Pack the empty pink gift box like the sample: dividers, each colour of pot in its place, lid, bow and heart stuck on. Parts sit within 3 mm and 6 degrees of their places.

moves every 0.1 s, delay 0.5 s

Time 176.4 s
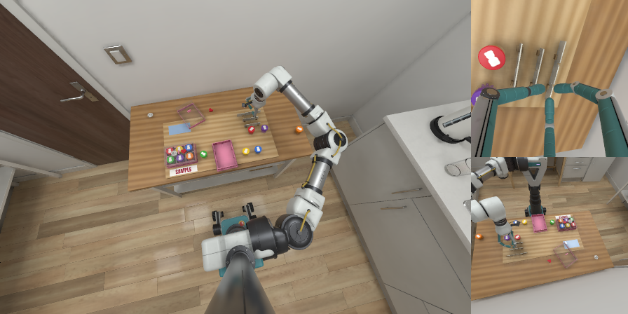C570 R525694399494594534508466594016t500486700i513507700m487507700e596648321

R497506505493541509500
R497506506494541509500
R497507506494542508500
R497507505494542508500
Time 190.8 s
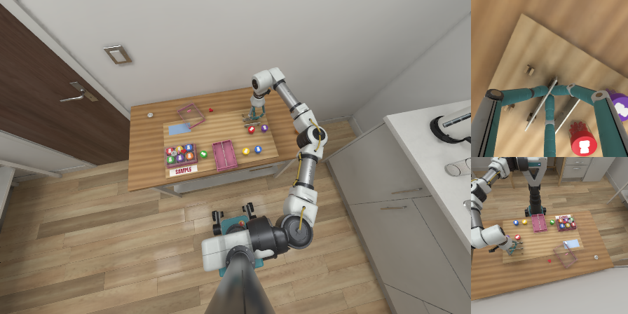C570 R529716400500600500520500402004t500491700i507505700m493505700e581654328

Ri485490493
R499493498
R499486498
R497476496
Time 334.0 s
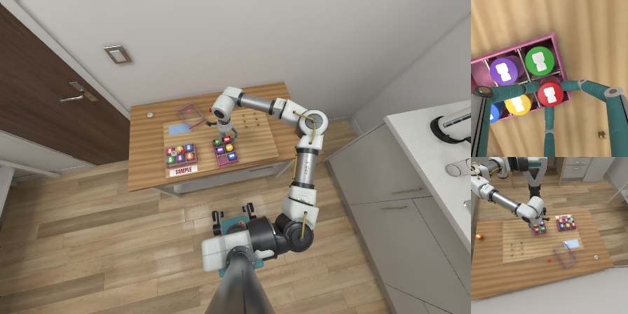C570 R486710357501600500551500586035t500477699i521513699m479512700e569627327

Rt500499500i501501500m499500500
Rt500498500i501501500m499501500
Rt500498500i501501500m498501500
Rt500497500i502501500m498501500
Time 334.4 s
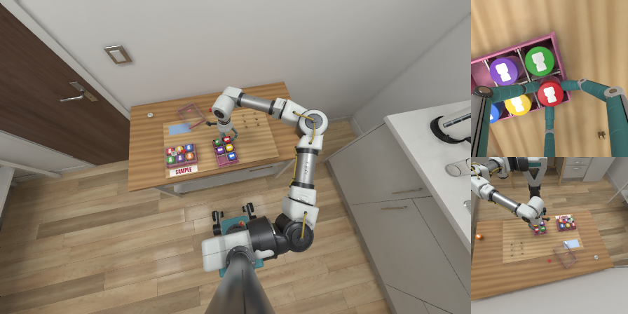C570 R486710357500600500551500586035t500477699i522513699m479512699e569627328

Rt500494500i504502500m496502500
hold
Ri501500500
R500497499
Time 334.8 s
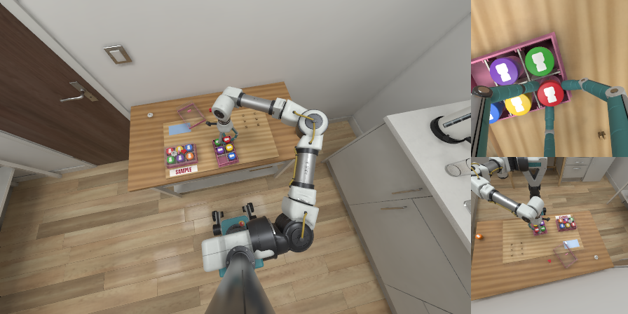C570 R486710357500600500551500586039t500476700i523514699m478513700e569627328

R500492499
R500485499501501500500
R505479499502501501500
R512477499504503501500
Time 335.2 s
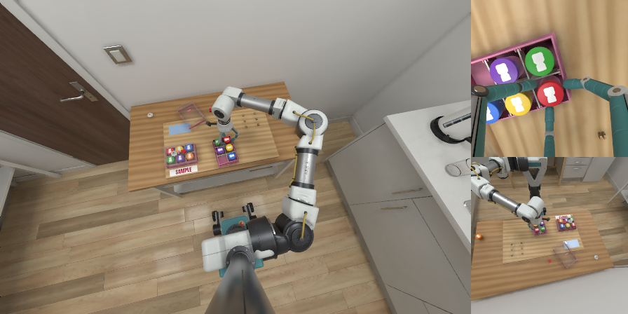C570 R486710357501600500551500586049t500469700i527516699m474515700e569627328

R528481500507505502500
R543488500511508503500
R558494501515511505500e569496472
R568497501517513506500e578500464
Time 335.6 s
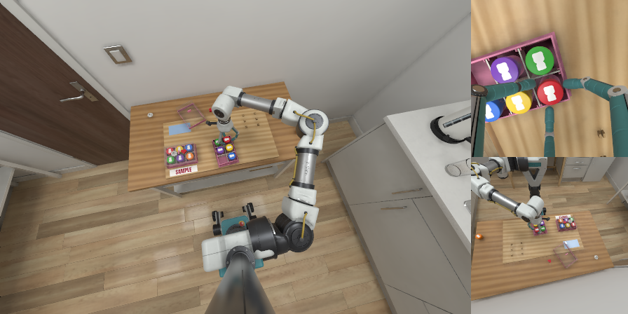C570 R486709357501600500551500586049t500469700i527516699m473516700e569627327

R573498502516515506500e579506459
R575499502513515505500e572510457
R574500504509515503500
R574500504507515502500
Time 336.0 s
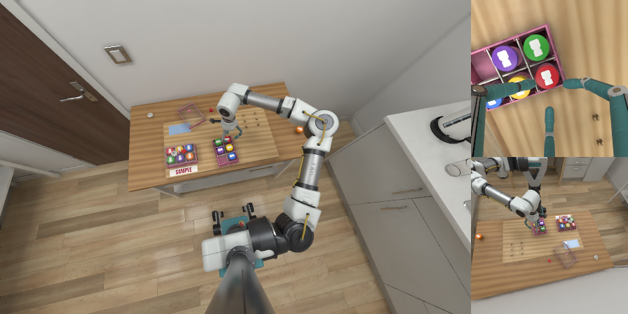C570 R493703358499600506555495583049t500469700i527516699m473516700e578624324

R574499505505515501500
R574499505503515500500
R574499506502515499500
R574499506501515499500e536520460
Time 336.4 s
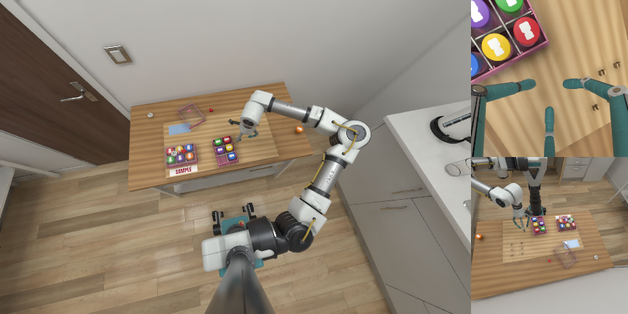C570 R514703360494597524568486572049t500469700i527516699m473516700e601624313

R574499506501515499500
R574499505501515499500
R574499506501515499500
R574499506501515499500
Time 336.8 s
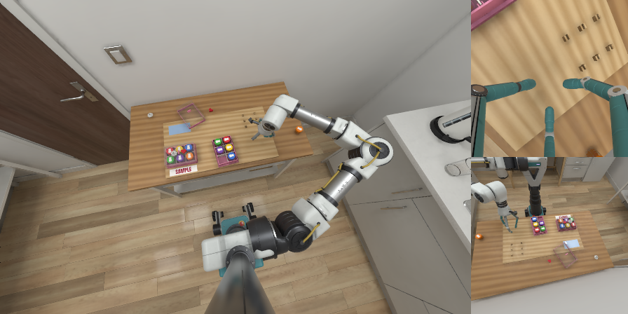C570 R537703363496595531579484560049t500469700i527516699m473516700e618630300

R573499506502515499500
R570499505502514499500
R563499504502513499500
R554499504502511499500
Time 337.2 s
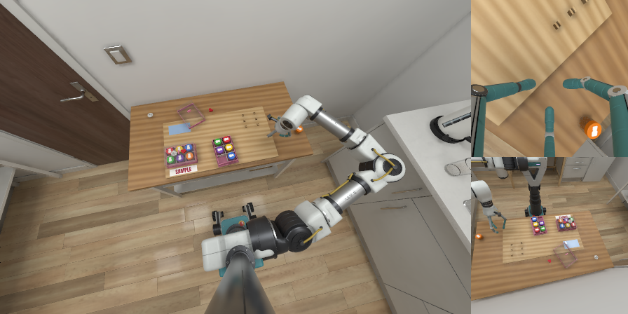C570 R560703366502595532587483546049t500469700i527516699m473516700e629637287

R541499503501509499500
R529498501501506499500
R516498500
hold
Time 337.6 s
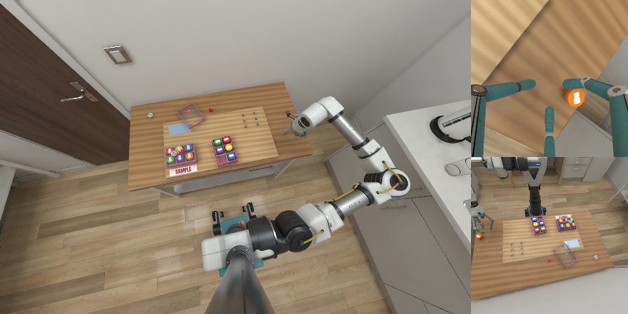C570 R581703368506594533593482533049t500469700i527516699m473516700e635644277

hold
hold
hold
R498500503497501501500t500499500i501501501m499501500
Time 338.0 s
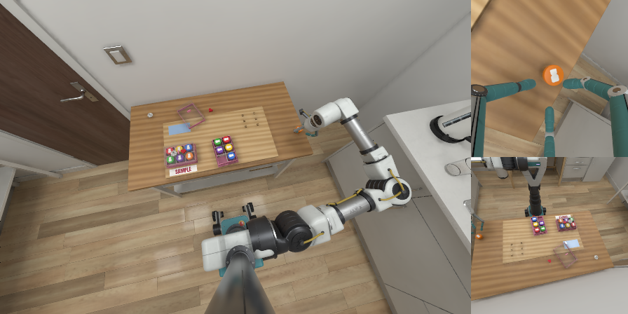C569 R598703370511594533596481521049t500469700i527516699m473516700e638648271

R497503507493501503500
R496507515486500505500i501501500
R495510521481500507500
R495510523479500507500e471475549
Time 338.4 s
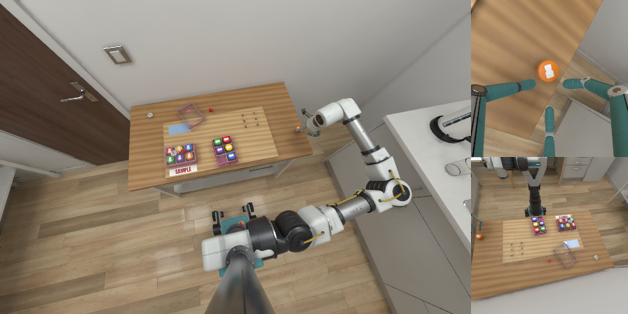C569 R601703370512594533596481520049t500469700i527516699m473516700e638648270

R494510523480500507500e470478548
R495512517485500506500e475486538
R496515511489500504500e481495528
R498517506e490501517
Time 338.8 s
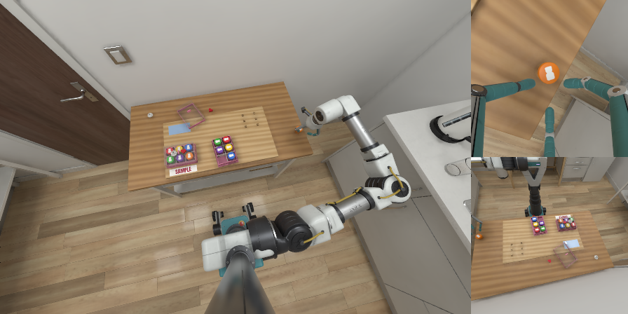C569 R600704371510595529596483520051t500468700i528516700m472516700e636646275

R499515502
R499510500
hold
hold
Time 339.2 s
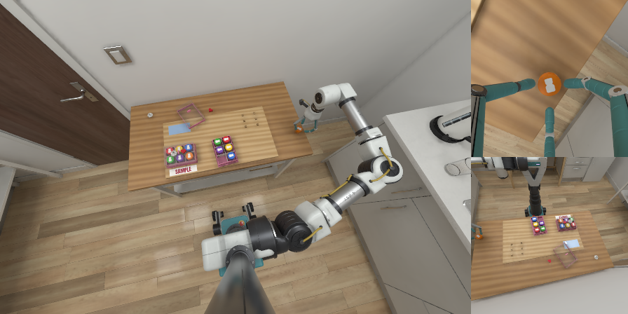C570 R598708377502600506597497523052t500468700i528517699m472516700e628639289

hold
hold
R499499498t500503500i498498500m503498500
R499499497t500505500i496497500m505497500
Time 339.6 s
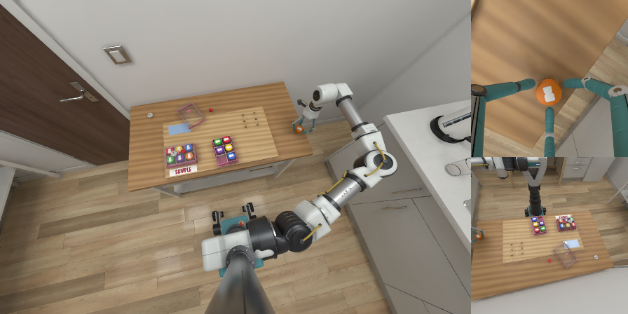C570 R598714378500600500597500523052t500468700i528517699m472516700e625639293

Rt500505500
Rt500505500i496498500m505497500
Rt500505500i496498500m505497500
Rt500506500i496498500m505497500
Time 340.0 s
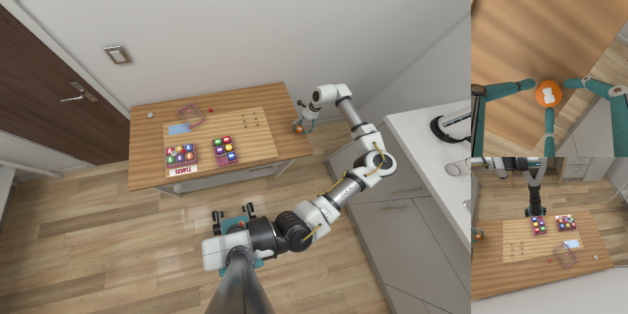C570 R598714378500600500597500523052t500468700i528517699m472516700e625640293

Rt500502499i498499499m503498499
Rt500506498i493496498m508495497
Rt500510497i488493496m513491495
Rt500512497i486491496m515490495
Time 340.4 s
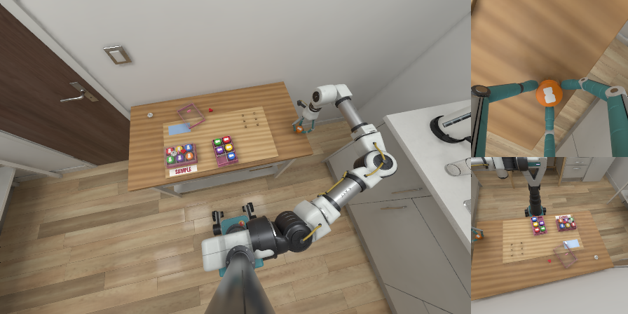C570 R598714378500600500597500523042t500473700i524514699m477514700e626640292

R499497499m514491495
R499492499
R498484498
R496472497501502500500t500508498i491495497m509494497
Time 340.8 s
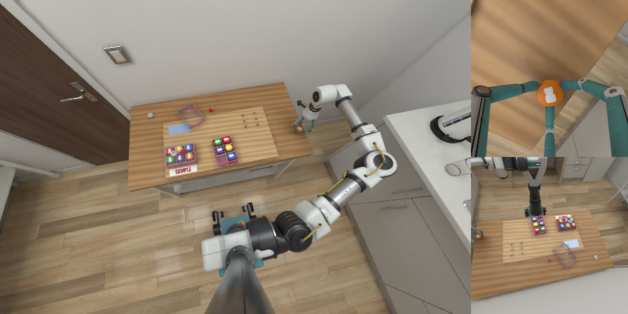C570 R598714378500600500597500523038t500475700i523513699m479513700e626640292

R492462495502504500500
R482457490506510500500
R471458485509515500500
R456467478514523500500
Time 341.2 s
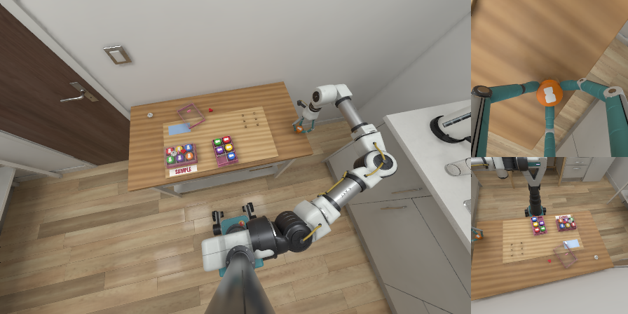C570 R598714378500600500597500523035t500476699i522512699m480512699e626640292

R445477472517529501500e512499480
R437488469518533503500
R434494467517535506500
R432498468513536509500
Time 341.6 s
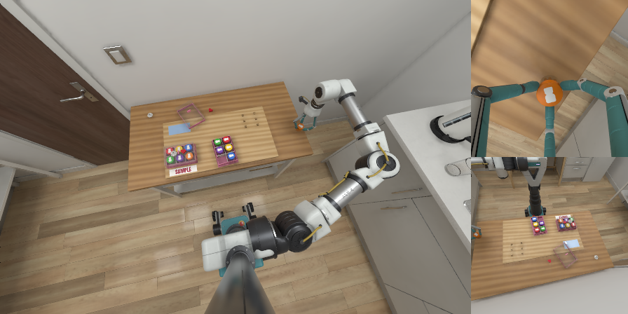C570 R596706377500600501598499521036t500476699i522513699m480512699e626638291

R432499468509536511500
R432499469505536513500e488487515
R432498470502536514500e483482520
R433498470499536515500
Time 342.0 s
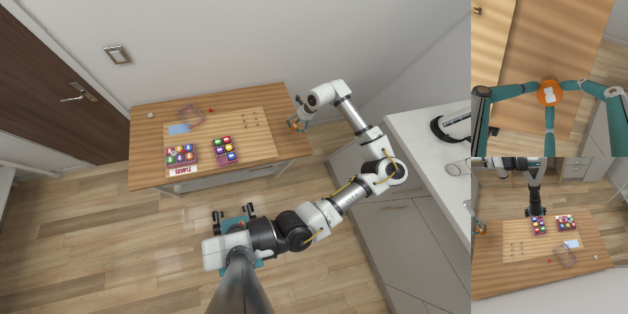C570 R583697372503599516600498497036t500476699i522513699m480512699e629637285

R433498471497536515500i490494497m510493497
R433499471496536515500t500509497i488493497m512492496
R433499471496535515500t500511497i487493496m513491496e470482528
R433499471495535515500i486492496m514491496e467482528
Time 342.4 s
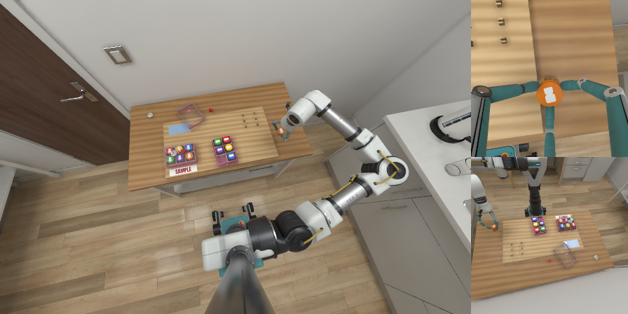C569 R563696364503596529591509460036t500476699i522513699m480512699e628635287

R433499470495536514500e464480528
R433499471493536513500e458479529
R432499472491536511500i487492496
R432498472489536508500
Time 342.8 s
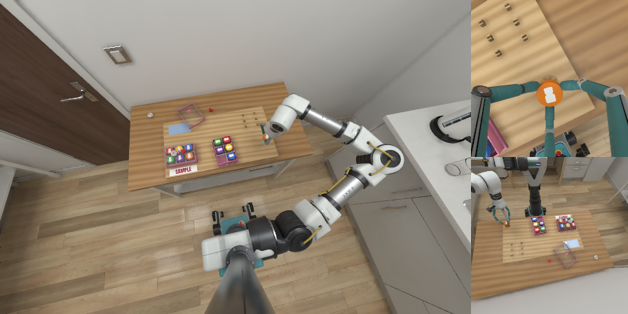C569 R542696355500596528568521429036t500476699i522513699m480512699e620628296

R432498473488537505500
R433498473487536502500e433482529
R435499474486535500500e433485525
R442499477487531499500
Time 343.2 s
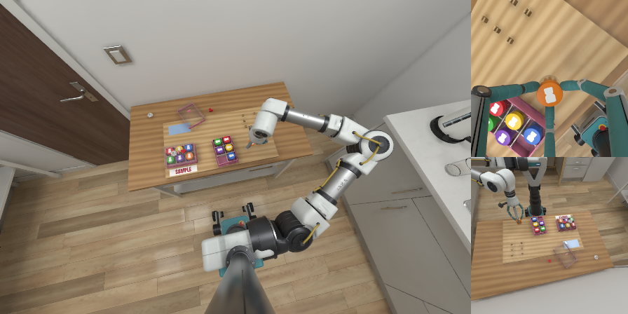C570 R522696346495597525533525409035t500476699i521513699m480512700e608621305

R452500481489526499500
R465503486493519499500
R477505490495513499500t500509498i489493497m512492496
R487505494t500507499i491494498m509493497
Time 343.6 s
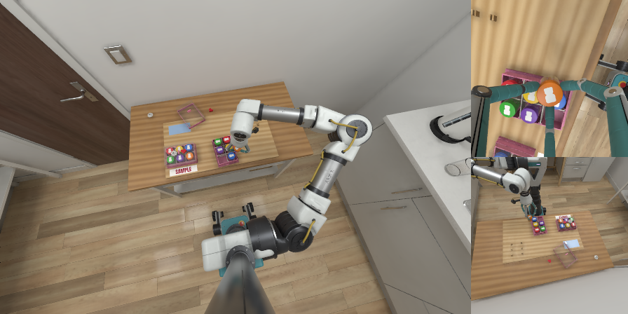C570 R499696336496599514489514402035t500476699i521513699m480512700e589614315

hold
hold
Rt500508498
hold
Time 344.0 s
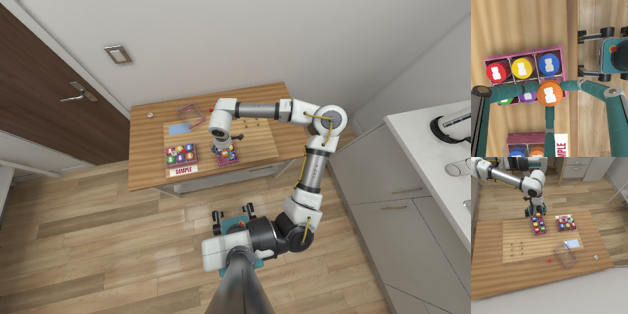C570 R483696329500600502460502408035t500476699i521513699m480512700e571611321

hold
R499503498
R499509498
R499516498
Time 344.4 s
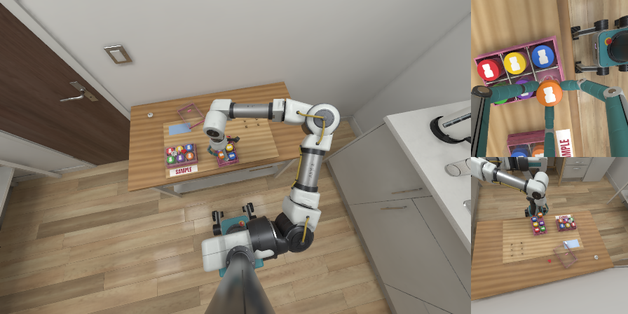C570 R480698327501600500454500411036t500475700i522512699m479512700e568611322

R499522499
R499525499
R499526499
R499522499
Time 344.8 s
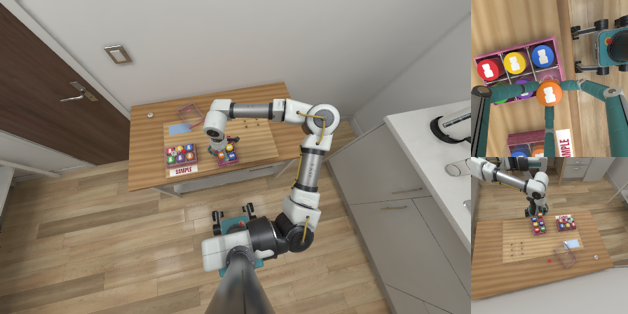C570 R480698327500600500454500411036t500475699i522512699m479512700e568611322

R500517499
R499510498501500501500
R500505499
hold
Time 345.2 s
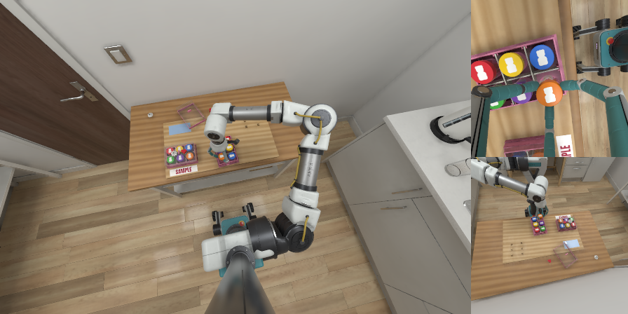C570 R480703327500600500454500411036t500475699i522512699m479512700e567614323

R500500499500500500500
R499499499
hold
Rt500506498i493495498m507496498
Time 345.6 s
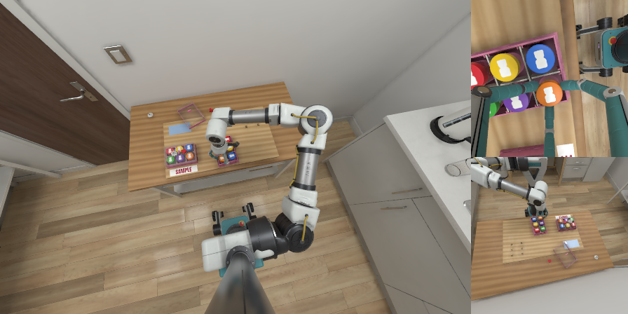C570 R480710327500600500454500411036t500475699i522512699m479512700e566617325

Rt500502499i498498499m503499499
R499498498t500499500i501500500m499500500
Rt500499500i501501500m499500500
Rt500498500i501501500m498501500
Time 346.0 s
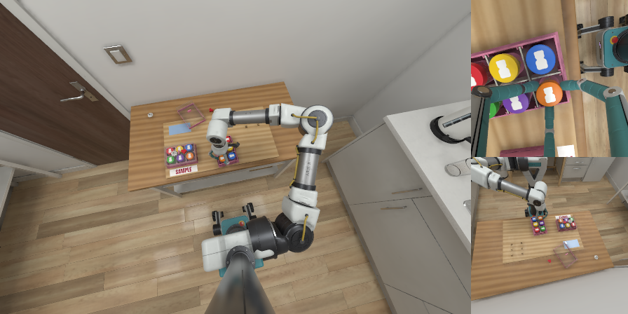C570 R480711327500600500454500411036t500475699i522512699m479512700e567617325

Rt500498500i502501500m498501500
Rt500495500i504502500m495503500
hold
hold
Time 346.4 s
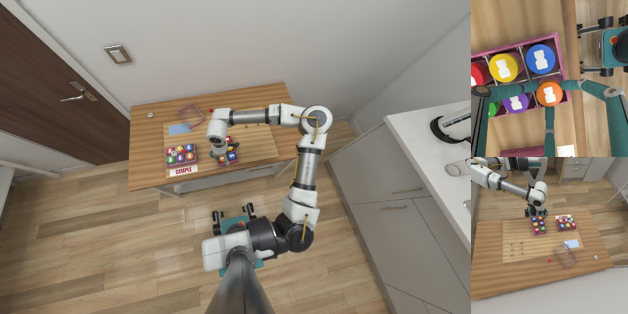C570 R480711327500600500454500411038t500474699i523513699m479513700e567617325

R499493499
R499486499
R500475499503500502500
R501468498505500504500e514483489
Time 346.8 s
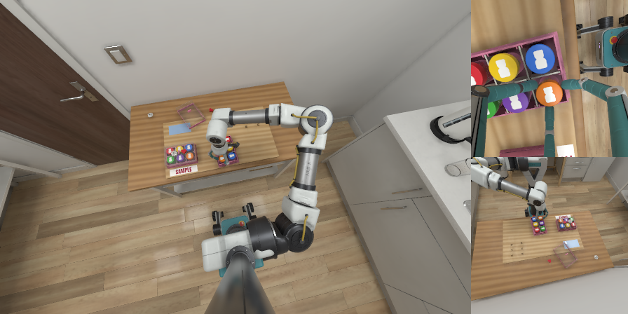C570 R480711327500600500454500411044t500471699i525514699m476514700e567617325

R502466497510500507500
R502468495514500510500
R501475495514500510500
R500482495512500509500
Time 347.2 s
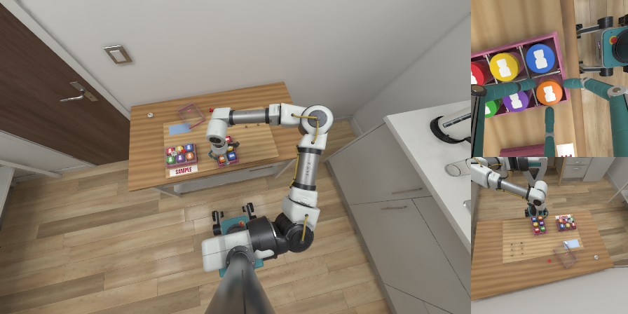C570 R480710327500600500454500411050t500468699i527515700m473516700e567616324

R500490497508500506500
hold
hold
hold
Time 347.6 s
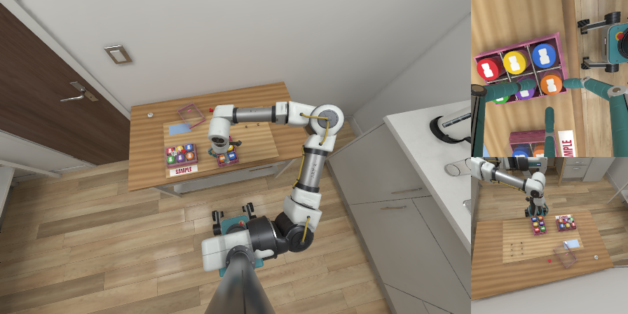C570 R480700328494599509454505411050t500468699i527515700m473516700e572611321

hold
hold
B502505502
B504513505
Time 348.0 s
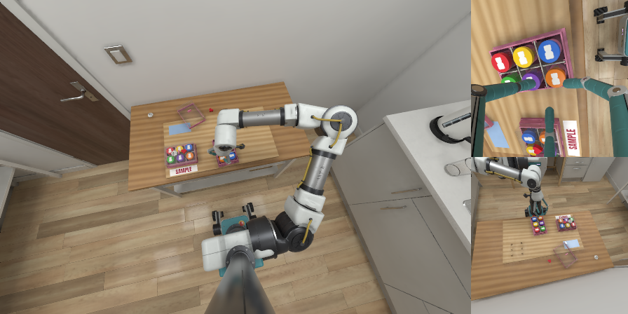C569 R480696328486597519454510412050t500468699i527515700m473516700e577608318

R497499499 B507523508
B509533511
B512542515
B514549518
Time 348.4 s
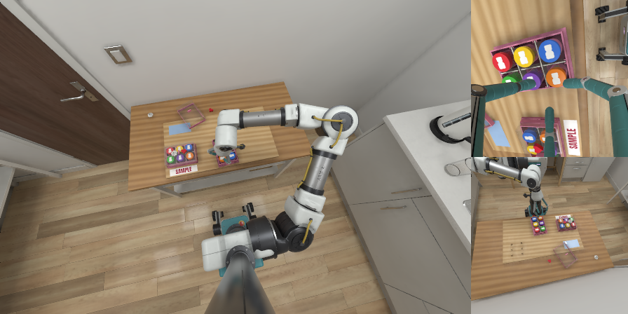C570 R480696328485597520454511412050t500468699i527515700m473516700e577608317

B516555520
B517560521
B518564523
B519567525
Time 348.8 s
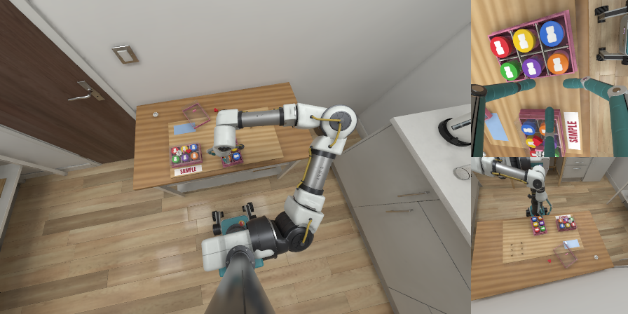C570 R477696328485597519454510412050t500468699i527515700m473516700e570607318

B520569525
B520569525
B519568524
B518565524
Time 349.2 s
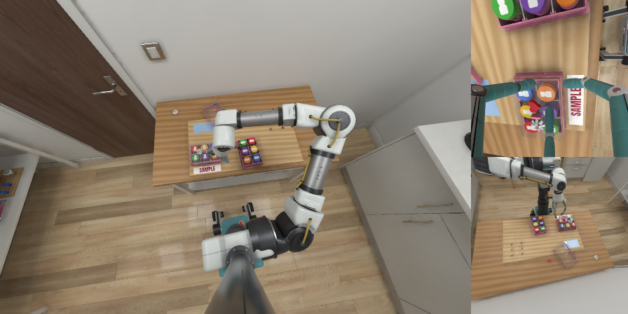C570 R478695327485597519454511412050t500468699i527515700m473516700e573607317

B517560522
B515555520
B514548518
B512541515
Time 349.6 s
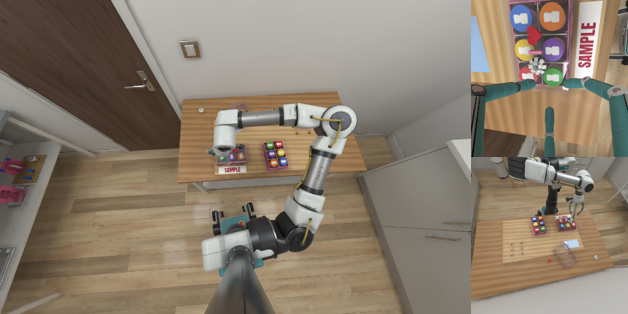C570 R479696328485597519454511412050t500468699i527515700m473516700e575607317

B509532512
B506523508
B504513505
hold
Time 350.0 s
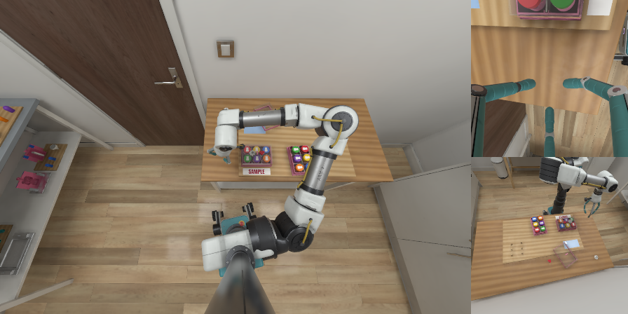C570 R481696328486597519454511412050t500468699i527515700m473516700e579607317

hold
hold
hold
hold
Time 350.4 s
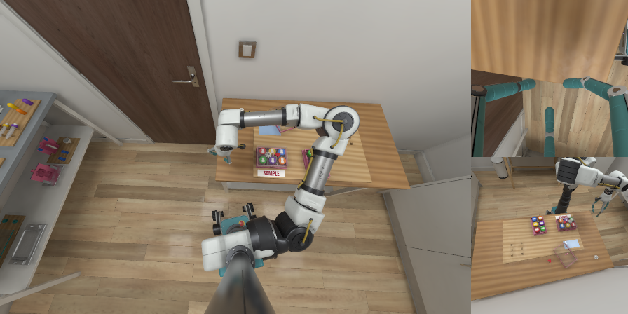C569 R482696328486597520454511412050t500468699i527515700m473516700e581608318

hold
hold
hold
hold
